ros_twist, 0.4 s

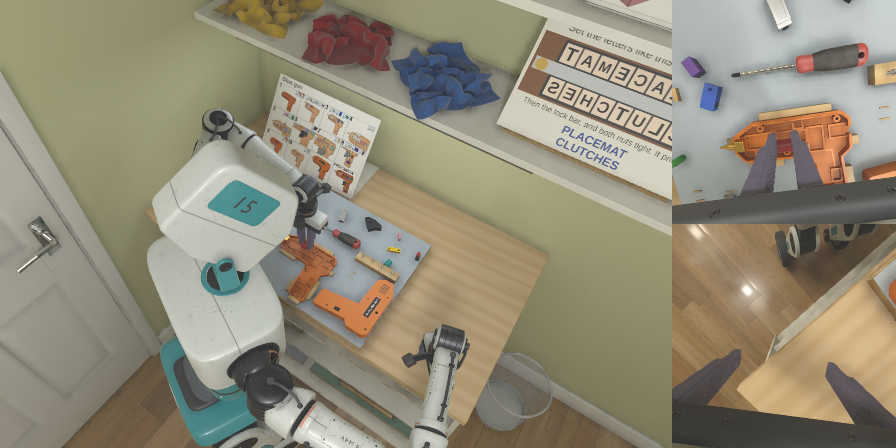R 440 -331 87, 0 0 -100, 42 91 0, 128. L 383 222 67, 0 0 -100, 43 -90 0, 21. Base. Camera -38 -570 1342, 34 51 -79, 86 -51 4

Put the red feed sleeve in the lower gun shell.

right_twist: {linear: {x: 0.000, y: 0.000, z: 0.000}, angular: {x: 0.00, y: 0.00, z: 0.00}}
right_gripper: {position: 0.128}
left_twist: {linear: {x: -0.001, y: -0.001, z: -0.037}, angular: {x: 0.00, y: 0.00, z: 0.00}}
left_gripper: {position: 0.017}
cmd_vel: {linear: {x: 0.000, y: 0.000}, angular: {z: 0.000}}
